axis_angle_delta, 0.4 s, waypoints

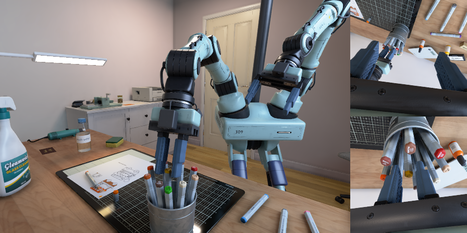R 567 -408 832, 34 -13 -93, 35 94 0, 26. L 377 -147 943, 40 -52 -75, 60 77 -21, 94. Camera 929 -377 1008, -98 -5 -18, -5 100 0

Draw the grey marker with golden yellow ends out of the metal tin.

right position: 0.0 -0.1 -0.1; rotation: 0.31 -0.89 0.32 0.1; gripper: 0.0
left position: 0.0 0.0 0.1; rotation: 0.78 -0.59 0.21 0.1
